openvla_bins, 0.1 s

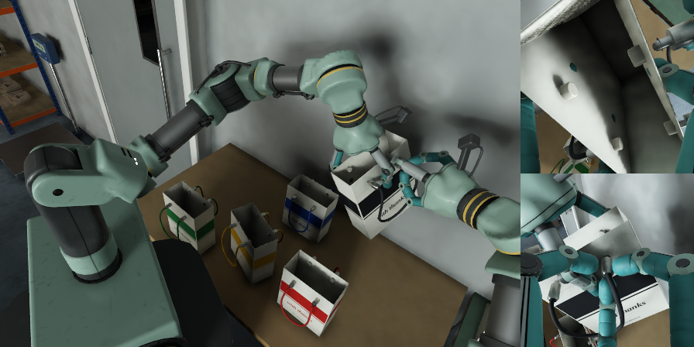R 277 -17 640, -34 -43 84, 80 33 49, 17, tips 0 -19 132, 12 7 133, -15 9 132. L 232 -6 709, 41 66 63, 46 45 -77, 75, tips 0 52 146, 38 -20 146, -36 -20 146. Base. Camera 1801, 6 -73 -68

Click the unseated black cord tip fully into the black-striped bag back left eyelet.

128 128 128 128 128 128 16 128 129 128 127 128 128 129 127 128 128 128 128 128 128 128 108 128 128 128 128 128 128 128 128 128 128 128 128
